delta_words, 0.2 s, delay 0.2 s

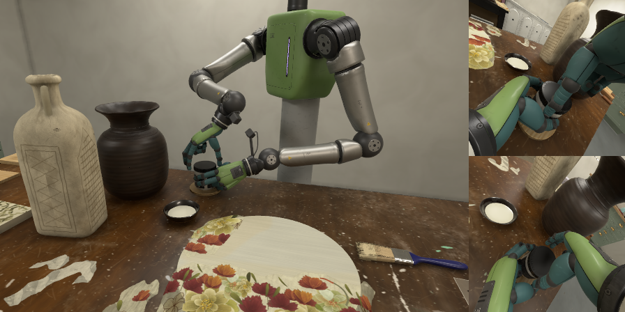R -95 362 903, 1 100 2, -97 1 -23, 85, tips 15 -3 125, 23 97 125, 6 97 126, -10 41 65, -21 39 59. L -95 405 903, -80 39 46, 50 0 87, 63, tips 15 -8 124, 24 -85 125, 6 -86 126, -10 -43 56, -22 -42 51. Camera 452, 0 35 94, 100 -1 0

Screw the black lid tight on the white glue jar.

R down 3 near 1 ccw 47 open 1t500499500i500500500m500500500r500499501l500500500 L right 0 tipaway 0 close 15t502467495i499517498m499517497r500501500l501500500
